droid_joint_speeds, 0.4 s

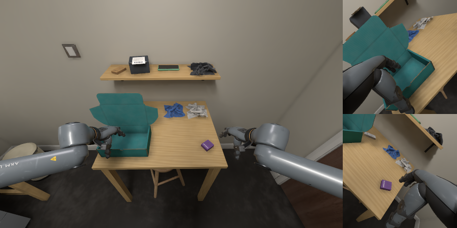R joints 2 87 -27 136 39 -48 53, 482 -270 953, 1 0 -100, 98 20 1, 96, tips 17 -13 122, 29 106 123, 6 107 125, -18 107 121. L joints 24 96 -52 136 36 -41 64, 488 263 953, 1 0 -100, -98 21 -1, 96, tips 16 13 122, 29 -106 123, 6 -107 125, -18 -107 121. Torso joints 700. Base. Head 0 42. Camera 137 0 1461, 74 0 -67, 0 -100 0

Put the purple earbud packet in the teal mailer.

[0.01, -0.01, -0.01, 0.00, 0.00, 0.00, -0.01, 0.00, 0.000, 0.000, 0.000, 0.000, 0.000, 0.000, 0.000, 0.000, 0.000, 0.000, 0.000, 0.000, 0.00, -0.01, 0.00, 0.00, 0.01, 0.00, -0.01, 0.00, 0.000, 0.000, 0.000, 0.000, 0.000, 0.000, 0.000, 0.000, 0.000, 0.000, 0.000, 0.000, 0.000, 0.095, 0.000, -0.008, 0.00, 0.00]
